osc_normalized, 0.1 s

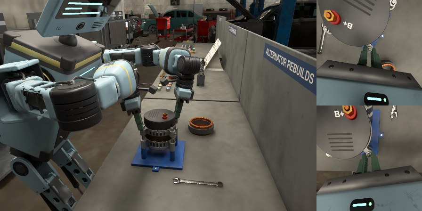R 398 -126 999, 21 3 -98, 18 -98 1, 12. L 531 -15 1000, -20 -4 -98, -18 98 0, 12. Base. Camera 569 -884 1397, -12 92 -38, 99 12 -2

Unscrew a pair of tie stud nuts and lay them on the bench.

[0.006, -0.007, 0.000, -0.006, 0.005, 0.288, 1.00, -0.005, 0.009, 0.000, 0.000, -0.001, 0.295, 1.00, 0.000, 0.000, 0.000]
